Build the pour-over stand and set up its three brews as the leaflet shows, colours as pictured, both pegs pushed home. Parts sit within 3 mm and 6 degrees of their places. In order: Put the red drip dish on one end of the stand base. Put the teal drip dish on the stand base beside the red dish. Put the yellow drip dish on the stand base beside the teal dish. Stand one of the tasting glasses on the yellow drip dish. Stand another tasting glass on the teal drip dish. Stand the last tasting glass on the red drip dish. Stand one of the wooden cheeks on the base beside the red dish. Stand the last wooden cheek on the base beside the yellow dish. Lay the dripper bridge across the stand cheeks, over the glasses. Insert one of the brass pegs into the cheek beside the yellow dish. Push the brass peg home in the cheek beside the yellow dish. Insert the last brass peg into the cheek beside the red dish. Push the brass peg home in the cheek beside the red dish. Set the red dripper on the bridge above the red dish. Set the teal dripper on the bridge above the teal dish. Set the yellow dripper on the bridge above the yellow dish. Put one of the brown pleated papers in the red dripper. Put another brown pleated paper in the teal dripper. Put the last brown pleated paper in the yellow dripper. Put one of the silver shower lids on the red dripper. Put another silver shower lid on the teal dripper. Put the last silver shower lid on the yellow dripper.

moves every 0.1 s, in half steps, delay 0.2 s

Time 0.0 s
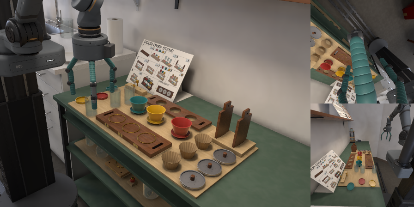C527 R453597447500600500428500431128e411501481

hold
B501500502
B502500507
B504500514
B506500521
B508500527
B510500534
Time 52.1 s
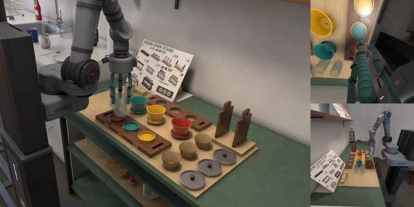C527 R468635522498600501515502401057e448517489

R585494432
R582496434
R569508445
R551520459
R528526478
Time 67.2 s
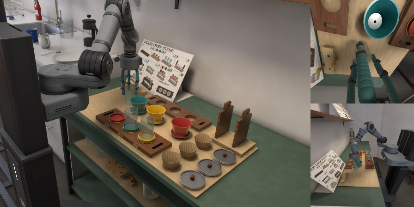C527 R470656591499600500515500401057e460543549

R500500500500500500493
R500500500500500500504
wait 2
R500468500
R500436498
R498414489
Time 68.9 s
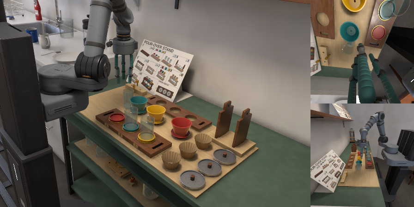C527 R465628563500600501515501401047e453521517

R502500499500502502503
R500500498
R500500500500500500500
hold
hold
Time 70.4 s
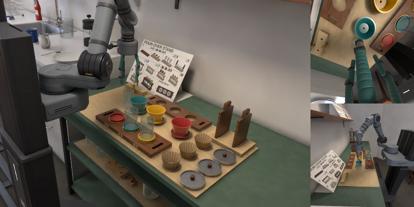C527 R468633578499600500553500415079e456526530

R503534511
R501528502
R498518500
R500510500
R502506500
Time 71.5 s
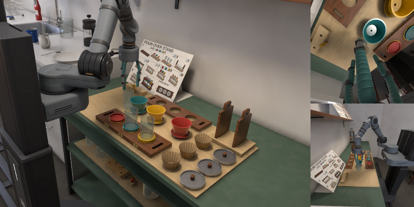C527 R469642582499600500562501421079e458531538

R500546500500500500470
R498540500
R500532500
R500518500
R500506500
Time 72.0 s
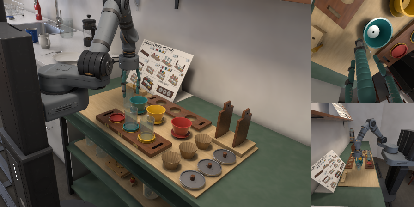C527 R469653581499600500562500421079e460537543

hold
hold
hold
hold
hold
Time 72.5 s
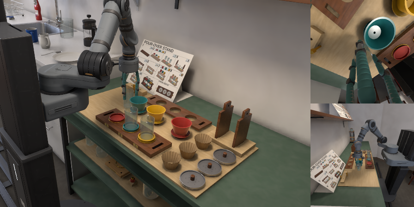C527 R469656581499600500562501422065e460538544

hold
R500470500500500500492
R500436500
R499412496
R497402489
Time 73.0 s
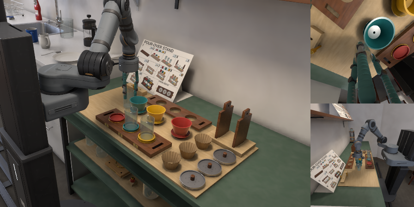C527 R469654581499600500562501421056e460537543

R495406470
R490420448
R484448424
R479474408
R479498400
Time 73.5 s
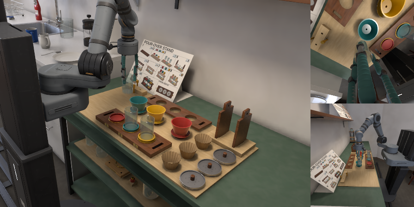C527 R468631575499600501562501421056e456524527

R479512400
R477520400
R478522404
R482528422
R487534443e491508479
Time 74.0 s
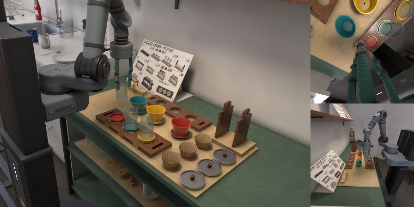C527 R463630549500600501562501422056e451518506

R495534472e496514499
R498528491e502514511
R500518500
R500510502
R500504500
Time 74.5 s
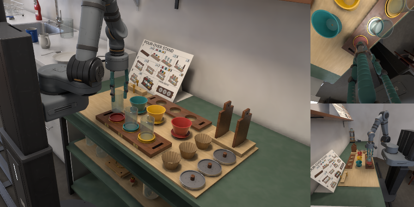C527 R460638536499600500562501422056e449519502

hold
R500500500
hold
hold
R498518500
R496534499
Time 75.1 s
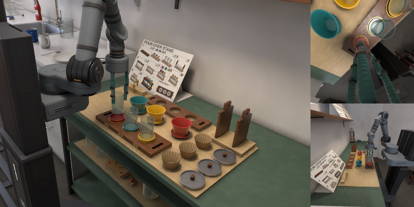C527 R460640537499600500562501421056e449520503

R498536500
R500526500
R500518500
R500512500
hold
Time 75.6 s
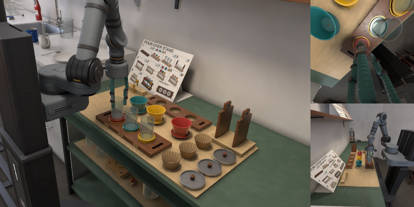C527 R460647537499600500562501421056e451523508

hold
hold
R500500500500500500515
hold
hold
hold
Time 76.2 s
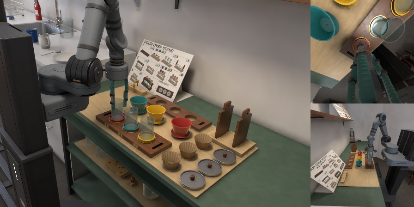C527 R460649537499600500562501421057e451524510

hold
hold
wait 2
R502466499
R511434497500500500477
R544436490502500499500
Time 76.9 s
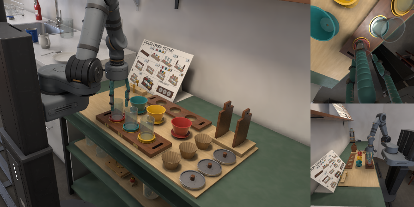C527 R460649537499600500562501421071e451523510

R580456483503498497500
R602470480503498495500
R609478477502498492500
R609480477502498492500
R610478478504498493500
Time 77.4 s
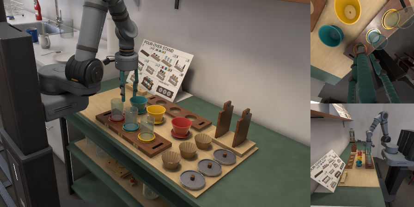C527 R474635534501600503563502422049e453519497

R610478478504498493500
R611480476504498493500
R609480475504498493500
R611480476504498491500
R609480477504498491500
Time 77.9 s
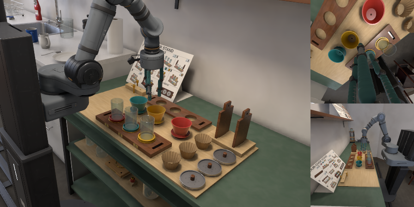C527 R503630529505600507565502424048e463521494

R609478477504498493500
R610478478504498493500
R609480477504498491500
R609480477504500491500e555534493
R609478477504500493500e559540494
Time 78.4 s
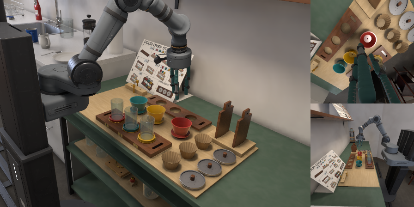C527 R532624523510599512566502425048e476526493

R609480477504498493500
R608480479504498491500
R608480479504498491500
R606482479504498493500
R589498483504498493500
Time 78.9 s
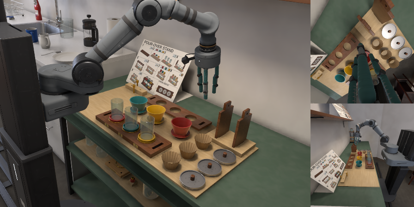C527 R561618517515598516568502426048e494537492

R568514490
R537522493
R515524499
R502518500
R502510500
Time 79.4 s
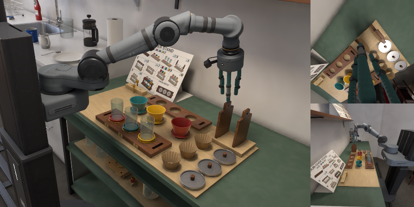C527 R581618514518597519569502428048e509553495

R502504499
hold
hold
R500500500
hold
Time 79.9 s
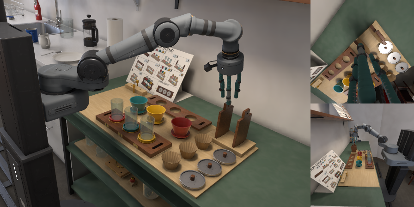C527 R582621513519596519569501427048e509553494

hold
R500526502
R501550502500500498494
R503560503
R503558503502502500500
R505556505
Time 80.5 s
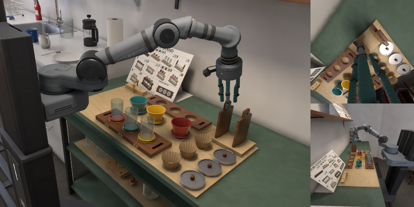C527 R582628514519596519569500427045e509554494

R506552508500500500460
R504548507500500498460e507528498
R503542505500500498461
R502526499
hold
